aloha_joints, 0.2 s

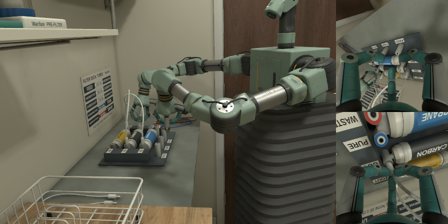R joints 83 61 -90 77 112 -78 13, 579 -449 101, 27 10 -96, 87 40 29, 9, tips 0 -12 132, 10 7 132, -11 7 132. L joints 73 4 -59 78 -136 115 102, 502 -103 175, -13 -41 -90, 28 86 -43, 32, tips 0 24 133, 21 -13 132, -21 -13 133. Torso joints 441. Base. Camera 776 1004 552, -23 -93 -27, -96 26 -6
[1.266, 0.069, -1.036, 1.368, -2.380, 2.014, 1.781, 0.23, 0.000, 0.024, 0.133, 0.021, -0.013, 0.132, -0.021, -0.013, 0.133, 1.452, 1.068, -1.574, 1.349, 1.953, -1.370, 0.232, 0.06, 0.000, -0.012, 0.132, 0.010, 0.007, 0.132, -0.011, 0.007, 0.132, 0.441, 0.000, 0.000, 0.000]

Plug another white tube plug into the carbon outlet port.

[1.268, 0.066, -1.037, 1.360, -2.379, 2.014, 1.777, 0.23, 0.000, 0.024, 0.133, 0.021, -0.012, 0.132, -0.021, -0.012, 0.133, 1.431, 1.054, -1.584, 1.334, 1.940, -1.357, 0.226, 0.00, 0.000, -0.002, 0.125, -0.005, -0.002, 0.120, 0.005, -0.003, 0.120, 0.440, 0.000, 0.000, 0.000]
